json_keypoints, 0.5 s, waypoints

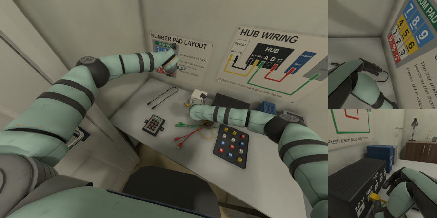R 539 -216 82, 68 -25 -69, -30 -95 6, 17, tips 14 19 91, 14 60 92, 5 37 65. L 689 52 225, 59 -62 -51, -23 -74 63, 81, tips 13 10 103, 18 -89 104, 3 -89 105. Base. Head 11 49. Camera 108 15 616, 59 13 -80, 19 -98 -1
{"right": {"points": [457.8, -185.8, 165.2, 544.6, -198.6, 81.2, 533.4, -234.1, 83.4], "thumb": [13.8, 18.5, 90.5], "index": [13.8, 60.0, 91.6], "middle": [4.7, 36.9, 64.8]}, "left": {"points": [617.7, 126.8, 286.8, 676.8, 14.8, 256.9, 700.3, 89.3, 193.5], "thumb": [12.7, 10.3, 103.3], "index": [17.8, -89.0, 104.3], "middle": [3.4, -89.5, 105.3]}, "base": [0.0, 0.0, 0.000], "head": [0.192, 0.851]}

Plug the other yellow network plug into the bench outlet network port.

{"right": {"points": [456.6, -175.8, 168.9, 544.5, -150.7, 89.0, 548.4, -187.8, 90.3], "thumb": [13.8, 18.6, 90.5], "index": [13.8, 59.5, 91.6], "middle": [4.7, 36.9, 62.0]}, "left": {"points": [618.0, 126.6, 286.9, 677.0, 14.7, 256.8, 700.5, 89.2, 193.4]}, "base": [0.1, -0.1, 0.000]}
